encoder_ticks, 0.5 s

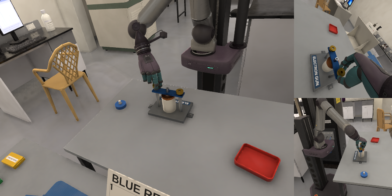R joints -1 19 -20 104 52 57 -101, 505 -9 137, 0 0 -100, 59 81 0, 22, tips 15 26 124, 24 63 125, 6 63 125, -10 41 57, -21 40 52. Torso joints 636. Base. Camera 1027 426 578, -58 -56 -60, -60 79 -15
2039,2267,1820,3236,2642,2695,894,22,15,26,124,24,63,125,6,63,125,-10,41,57,-21,40,52,636,0,0,2048

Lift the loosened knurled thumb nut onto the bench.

2035,2242,1807,3238,2628,2691,942,8,16,38,121,23,56,123,6,56,123,-10,43,56,-21,41,51,636,0,0,2048
